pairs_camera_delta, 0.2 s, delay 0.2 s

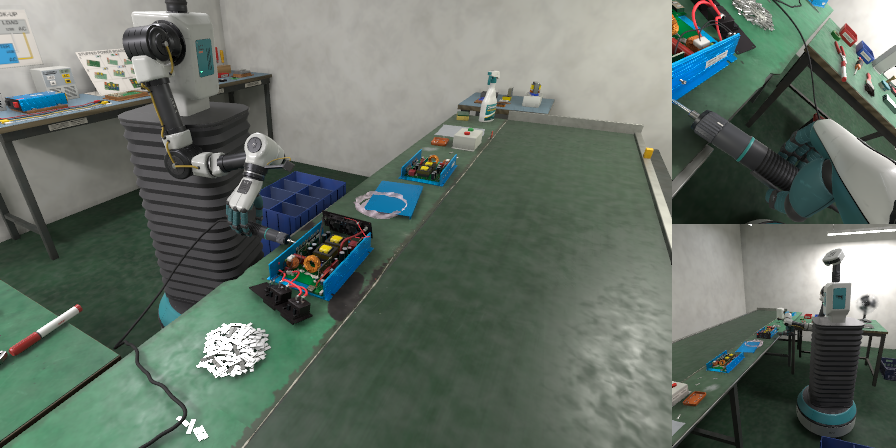R -234 12 1087, 4 85 53, -48 48 -74, 33, tips 15 19 124, 21 66 126, 4 67 126, -12 67 122, -27 64 109. Base. Camera 556, 0 -88 -48

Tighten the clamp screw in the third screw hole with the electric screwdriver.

position x=+0 y=-1 z=-1 rotation rx=+0.0 ry=+0.1 rz=+0.0 grip=-15 thumb thumb_x=+0 thumb_y=+31 thumb_z=-9 index index_x=-1 index_y=-15 index_z=-5 middle middle_x=+0 middle_y=-7 middle_z=-3 ring ring_x=+0 ring_y=-5 ring_z=-1 little little_x=+1 little_y=-2 little_z=+0 | base forward=+0 left=+0 turn_left=+0.0
